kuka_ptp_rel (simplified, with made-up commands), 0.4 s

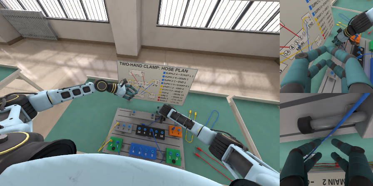R joints 33 21 -73 73 15 -60 -17, 502 -114 22, 42 -7 -90, 16 99 0, 21, tips 19 -19 131, 19 19 131, -19 19 131, -19 -19 131. L joints 46 64 -71 109 100 -30 46, 482 121 257, 33 -73 -60, -91 -41 0, 0, tips 19 7 131, 19 -6 130, -19 -7 130, -19 6 130. Torso joints 886. Base. Camera 126 15 765, 58 11 -81, 18 -98 0

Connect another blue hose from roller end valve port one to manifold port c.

R: PTP_REL {A1 -0.01, A2 0.97, A3 -0.75, A4 -1.15, A5 1.03, A6 3.39, A7 -3.23}
R: GRIP(21.3)
